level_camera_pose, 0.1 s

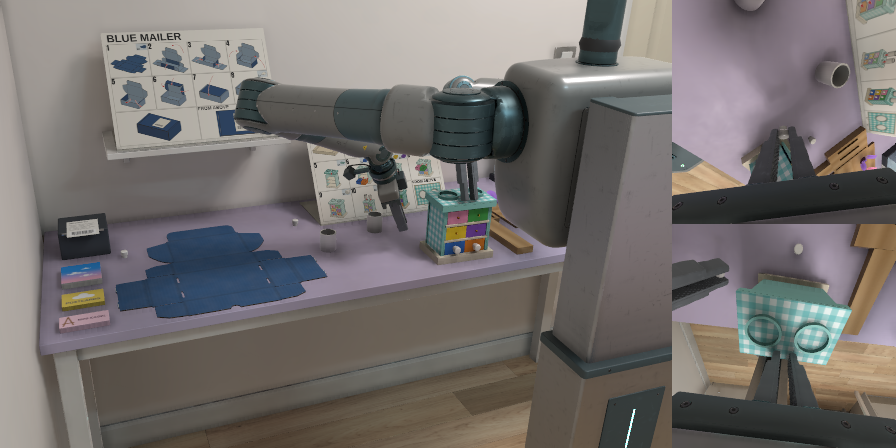R 340 585 1553, 12 93 -35, 95 0 32, 14. L 182 682 1599, 32 89 33, -2 -34 94, 16. Base. Camera 762, 1 39 92, 100 -1 0
R585646638512593465595500532014 L545670650532589533498466594016 B500500500

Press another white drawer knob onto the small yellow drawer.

R586650638512593464595500532014 L545668637517592534523463590000
